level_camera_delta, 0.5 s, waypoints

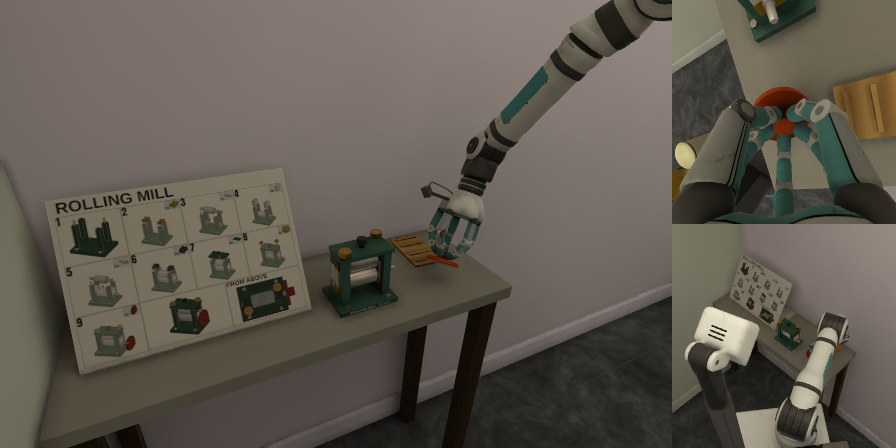R 260 487 796, -35 88 -34, 69 48 54, 20, tips 0 -18 146, 18 -6 146, 11 15 146, -10 14 146, -17 -6 146. Base. Camera 1364, 0 46 89, 100 0 0

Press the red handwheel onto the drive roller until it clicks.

R464512498463528550485t500517490i477509485m485480484r515480484l522507486 B500500500
